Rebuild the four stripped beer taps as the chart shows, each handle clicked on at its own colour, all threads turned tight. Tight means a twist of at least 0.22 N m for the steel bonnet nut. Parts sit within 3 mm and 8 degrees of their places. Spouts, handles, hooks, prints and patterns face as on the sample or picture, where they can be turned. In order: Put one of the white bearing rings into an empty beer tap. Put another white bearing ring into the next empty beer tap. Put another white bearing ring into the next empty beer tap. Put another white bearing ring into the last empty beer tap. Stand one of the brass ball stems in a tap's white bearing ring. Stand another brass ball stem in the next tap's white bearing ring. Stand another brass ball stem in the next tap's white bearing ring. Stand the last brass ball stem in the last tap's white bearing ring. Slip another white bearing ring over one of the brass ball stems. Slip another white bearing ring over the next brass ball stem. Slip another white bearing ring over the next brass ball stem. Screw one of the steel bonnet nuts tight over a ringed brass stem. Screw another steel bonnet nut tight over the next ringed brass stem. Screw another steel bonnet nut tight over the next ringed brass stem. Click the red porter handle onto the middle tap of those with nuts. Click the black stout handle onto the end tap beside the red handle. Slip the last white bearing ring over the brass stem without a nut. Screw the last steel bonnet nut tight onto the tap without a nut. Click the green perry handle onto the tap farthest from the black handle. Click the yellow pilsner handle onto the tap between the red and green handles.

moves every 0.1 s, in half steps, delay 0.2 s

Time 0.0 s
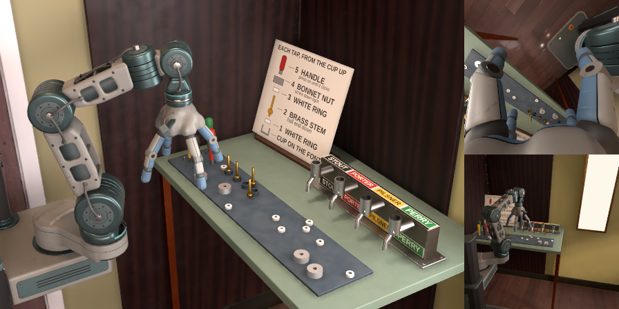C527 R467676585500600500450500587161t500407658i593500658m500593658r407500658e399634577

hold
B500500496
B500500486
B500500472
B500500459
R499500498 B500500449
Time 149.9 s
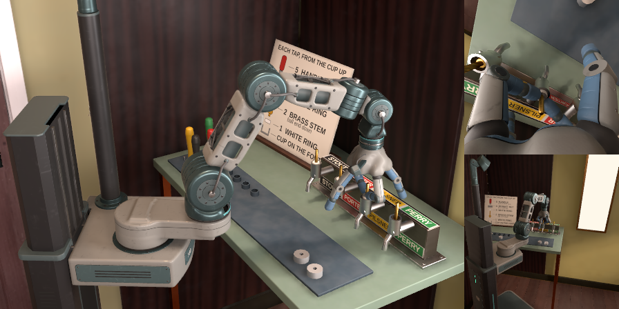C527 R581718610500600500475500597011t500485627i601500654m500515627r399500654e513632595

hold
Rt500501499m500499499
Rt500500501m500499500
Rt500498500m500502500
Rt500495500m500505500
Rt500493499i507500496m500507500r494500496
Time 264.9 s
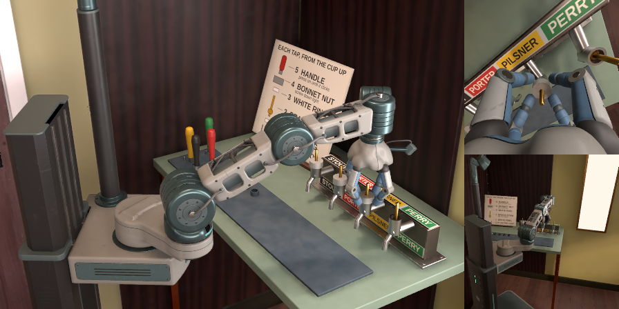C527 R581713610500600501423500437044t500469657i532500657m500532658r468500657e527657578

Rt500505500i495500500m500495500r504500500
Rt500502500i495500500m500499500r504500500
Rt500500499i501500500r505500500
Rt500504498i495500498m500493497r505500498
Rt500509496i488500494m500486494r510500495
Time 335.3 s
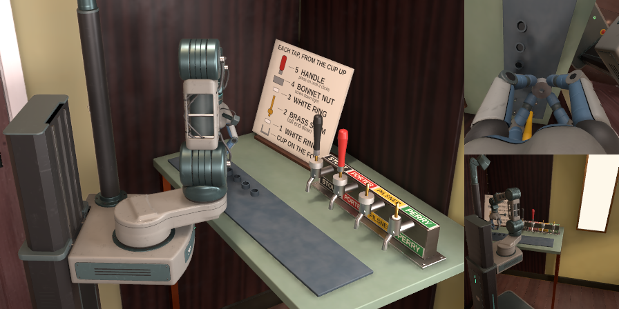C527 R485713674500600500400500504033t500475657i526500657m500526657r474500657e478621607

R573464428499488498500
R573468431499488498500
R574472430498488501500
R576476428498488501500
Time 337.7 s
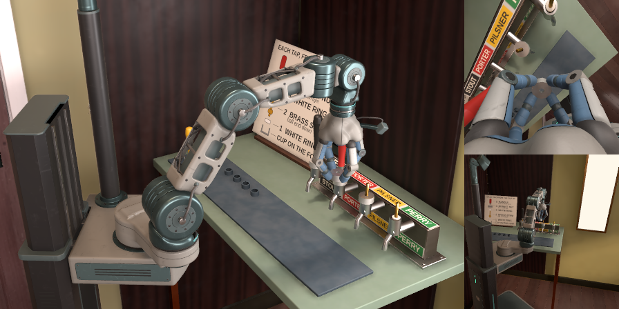C527 R564692601500600500409500459033t500475657i526500657m500526657r474500657e499635572

R582500452500490500500
R566500464500492500500
R556502470500494500500
R554504477500496497500
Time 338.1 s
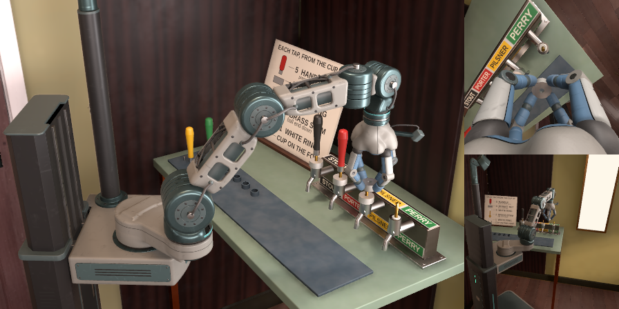C527 R580693591499600500412500453033t500475657i526500657m500526657r474500657e510636572

R550510483499496498500
R546516486499496498500
R535520495i485501494r516501493e544524516
R517520496e534522504
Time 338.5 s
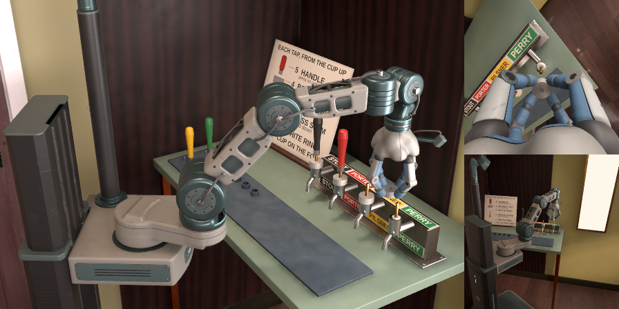C527 R591695586500600500414500450033t500475657i526500657m500526657r474500657e521638576

R505516496500500500500
Rt500509496i485501493r516501492
R500502500i485501493r516501492
Ri485501493r516501492
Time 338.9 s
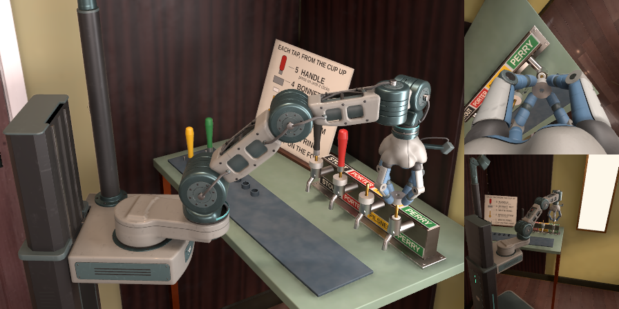C527 R594699586500600500414500449033t500475657i526500657m500526657r474500657e528643578

Ri485501493r516501493
hold
R500502500
R501504502i485501494r516501493
R500508500i485501494r516501493
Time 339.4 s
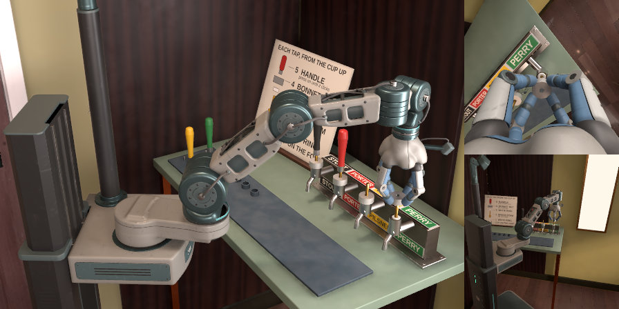C527 R594699586500600500414500449033t500475657i526500657m500526657r474500657e528643578

R500508500i485501494r516501493
R499510498i485501493r516501493
R498510501i485501493r516501493
R500510500i485501493r516501493
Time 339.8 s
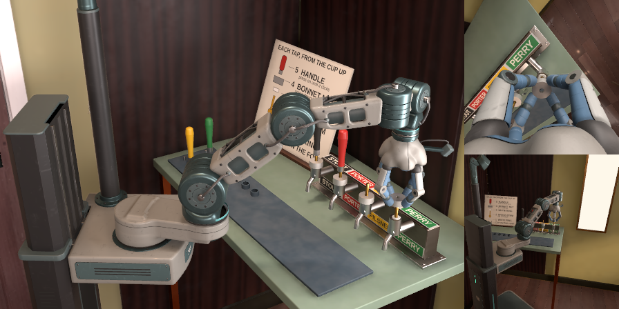C527 R594701586500600500414500449033t500475657i526500657m500526657r474500657e530645576

R500508500i485501493r516501493
R500510500i485501493r516501493
R500510500i485501493r516501493
R499508498i485501493r516501493
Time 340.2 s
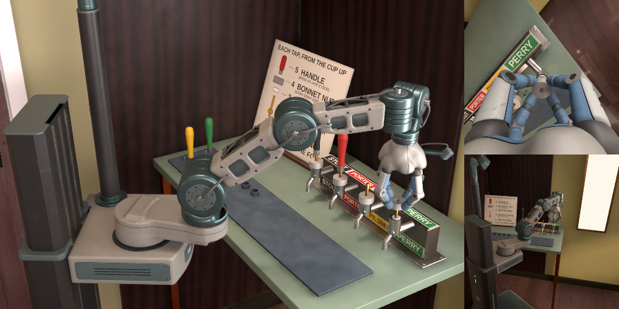C527 R594703586500600500414500449033t500475657i526500657m500526657r474500657e531646575

R500508500i485501493r516501493
R500510500i485501493r516501493
R500512500i485501493r516501493
R500510500i485502493r516502493
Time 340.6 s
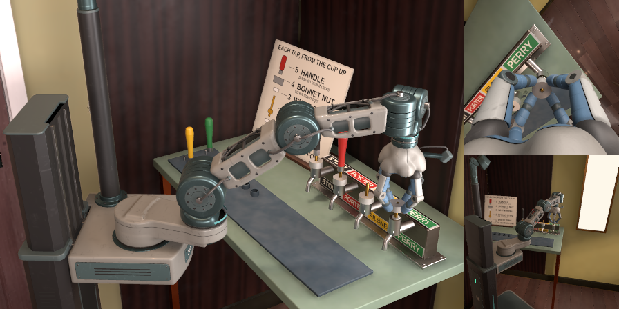C527 R594705586500600500414500449033t500475657i526500657m500526657r474500657e532649574

R500510500i485502493m500484493r516502493
R500510500i485502493r516502493
R499510498i485502493r516502493
R498510501t500509497i485502493r516502493
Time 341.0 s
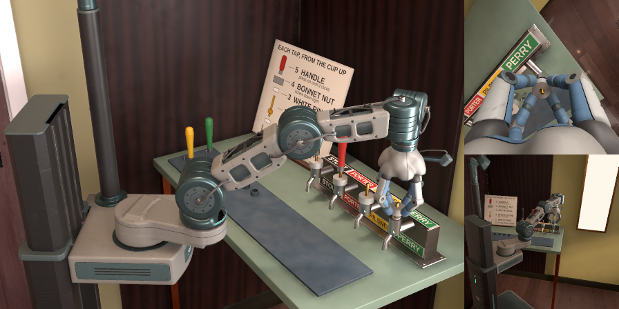C527 R594707586500600500414500449033t500475657i526500657m500526657r474500657e533652573

R498510501i485502493r516502493
R500512500i485502493r516502493
R502512499i485502493r516502493
R500510500t500509496i485502493r516502493
